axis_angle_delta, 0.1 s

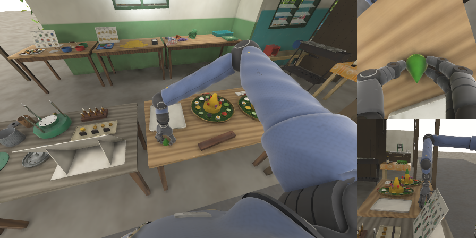R 634 -46 805, -1 0 -100, 57 82 0, 43, tips 0 -34 176, 15 30 178, -15 31 178. Base. Camera 132 -21 1553, 68 -16 -72, -23 -97 0

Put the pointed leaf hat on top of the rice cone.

position: 0.0 0.0 0.0; rotation: -0.67 0.71 -0.21 0.1; gripper: 2.6; thumb: 0.0 1.2 -0.2; index: 0.0 -0.5 -0.1; middle: 0.0 -0.8 -0.2
base: 0.0 0.0 0.0
